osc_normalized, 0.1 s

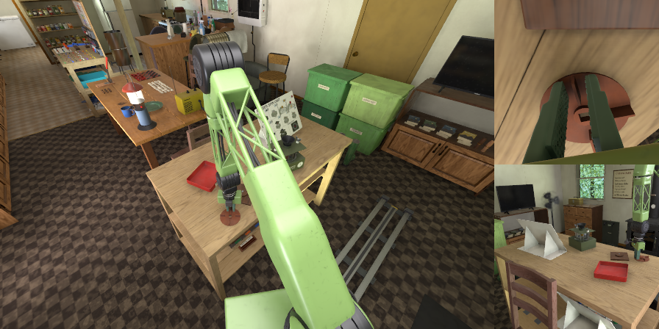R 630 183 3, 0 0 -100, -18 -98 0, 20. Base. Head -8 43. Camera 22 183 892, 72 -10 -68, -14 -99 0

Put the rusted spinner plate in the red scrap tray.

[0.000, 0.000, 0.000, 0.000, 0.000, 0.000, 0.99, 0.000, 0.000, 0.000, 0.000, 0.000]
